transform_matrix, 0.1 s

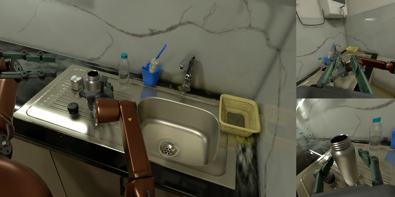R 469 513 126, 9 94 -32, 100 -10 0, 95. L 309 340 368, 98 -9 -17, -15 -91 -40, 40. Camera 310 -251 711, 38 67 -64, 89 -44 7
right matrix: 0.026 0.995 0.092 0.469 0.315 -0.095 0.944 0.513 0.949 0.005 -0.316 0.126; gripper: 0.095
left matrix: 0.123 -0.150 0.981 0.309 -0.415 -0.906 -0.086 0.340 0.902 -0.396 -0.174 0.368; gripper: 0.040

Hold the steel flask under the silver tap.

right matrix: 0.026 0.995 0.092 0.469 0.314 -0.095 0.945 0.512 0.949 0.004 -0.315 0.127; gripper: 0.055
left matrix: 0.123 -0.150 0.981 0.309 -0.415 -0.906 -0.087 0.340 0.902 -0.396 -0.173 0.368
